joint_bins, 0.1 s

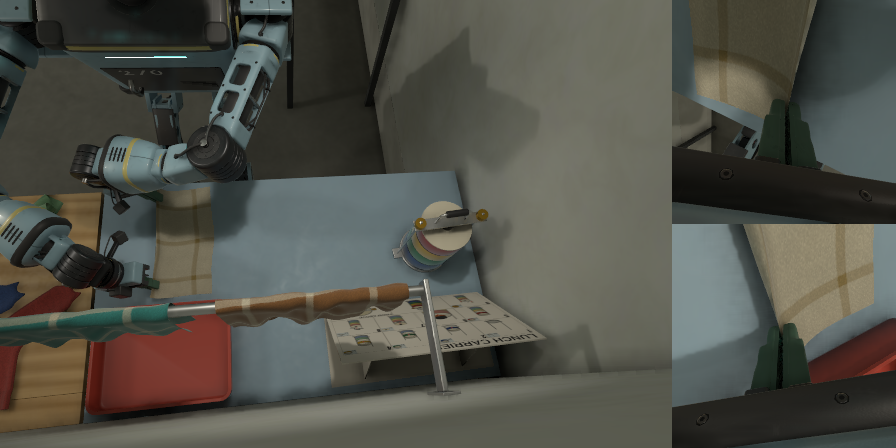R joints 98 28 -88 80 92 -61 -132, 561 -70 32, 1 43 -90, 1 90 43, 2. L joints 108 -17 -110 85 89 -96 103, 324 -72 30, 0 42 -91, -1 -91 -42, 2. Torso joints 406. Base. Camera 832 252 1106, -35 13 -93, 9 99 10

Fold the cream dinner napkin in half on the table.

127 129 128 128 128 128 127 0 125 128 130 126 125 126 127 0 128 128 128 128
